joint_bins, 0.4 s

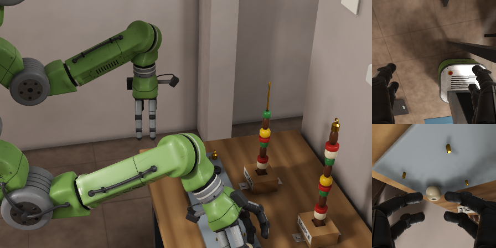R joints 0 -6 23 96 137 90 87, 593 -266 30, 59 -28 -76, 42 91 0, 32, tips 18 -24 130, 18 24 131, -18 24 130, -18 -23 130. L joints 14 -35 62 85 57 -145 131, 383 271 4, 0 0 -100, -5 -100 0, 126, tips 18 74 147, 18 -74 147, -18 -74 147, -18 74 147. Torso joints 604. Base. Camera 384 -1052 843, 7 84 -54, 100 -8 0

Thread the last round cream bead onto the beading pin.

128 128 126 127 129 125 130 56 128 131 128 128 125 128 128 125 128 128 129 128 128 128 128 128 128 128 128 255 128 128 128 128 128 128 128 128 128 128 128 128 128 128 128 128
